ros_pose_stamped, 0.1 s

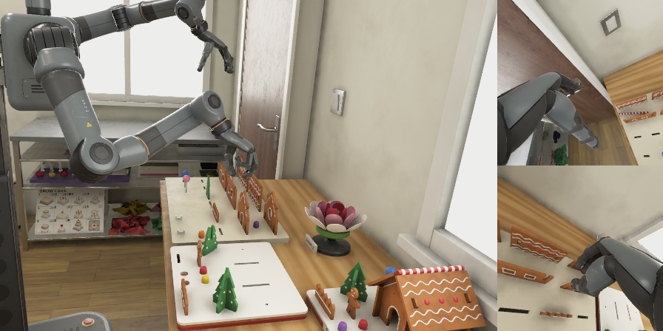R 549 -322 151, -1 -2 -100, 86 -50 0, 20, tips 17 28 123, 25 65 124, 6 65 125, -13 40 67. L 606 36 428, 0 0 -100, -100 0 0, 96, tips 17 13 122, 29 -106 123, 6 -107 125, -18 -107 121. Base. Camera 28 -1312 513, 46 84 -29, 88 -46 8
right_pose: {position: {x: 0.5486, y: -0.3219, z: 0.1513}, orientation: {x: 0.867, y: 0.499, z: -0.009, w: 0.006}}
right_gripper: {position: 0.0199}
right_thumb: {thumb_x: 0.0169, thumb_y: 0.0285, thumb_z: 0.1232}
right_index: {index_x: 0.0251, index_y: 0.0649, index_z: 0.1244}
right_middle: {middle_x: 0.0056, middle_y: 0.0647, middle_z: 0.1247}
right_ring: {ring_x: -0.0131, ring_y: 0.0400, ring_z: 0.0667}
left_pose: {position: {x: 0.6062, y: 0.0357, z: 0.4282}, orientation: {x: -0.707, y: 0.707, z: 0.001, w: 0.000}}
left_gripper: {position: 0.0960}
left_thumb: {thumb_x: 0.0169, thumb_y: 0.0126, thumb_z: 0.1220}
left_index: {index_x: 0.0291, index_y: -0.1060, index_z: 0.1235}
left_middle: {middle_x: 0.0056, middle_y: -0.1069, middle_z: 0.1246}
left_ring: {ring_x: -0.0180, ring_y: -0.1070, ring_z: 0.1210}
base: {forward: 0.0000, left: 0.0000, turn_left: 0.000}

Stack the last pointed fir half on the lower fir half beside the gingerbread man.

right_pose: {position: {x: 0.5493, y: -0.2685, z: 0.1466}, orientation: {x: 0.844, y: 0.536, z: -0.005, w: 0.003}}
right_gripper: {position: 0.0196}
right_thumb: {thumb_x: 0.0165, thumb_y: 0.0279, thumb_z: 0.1233}
right_index: {index_x: 0.0254, index_y: 0.0645, index_z: 0.1244}
right_middle: {middle_x: 0.0056, middle_y: 0.0647, middle_z: 0.1246}
right_ring: {ring_x: -0.0131, ring_y: 0.0398, ring_z: 0.0667}
left_pose: {position: {x: 0.6058, y: 0.0359, z: 0.4284}, orientation: {x: -0.707, y: 0.707, z: 0.000, w: 0.000}}
